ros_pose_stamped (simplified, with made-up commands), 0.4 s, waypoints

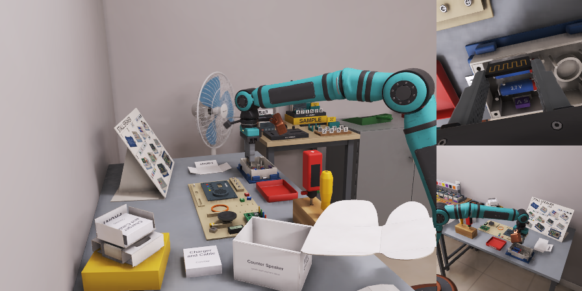R 526 -615 89, 0 0 -100, -6 -100 0, 49. Camera 998 720 515, -24 -94 -26, -96 26 -4
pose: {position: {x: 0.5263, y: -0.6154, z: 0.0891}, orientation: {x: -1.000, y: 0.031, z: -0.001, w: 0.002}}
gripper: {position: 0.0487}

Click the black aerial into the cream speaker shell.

pose: {position: {x: 0.5213, y: -0.6184, z: 0.0831}, orientation: {x: -0.999, y: 0.037, z: -0.003, w: 0.001}}
gripper: {position: 0.0387}
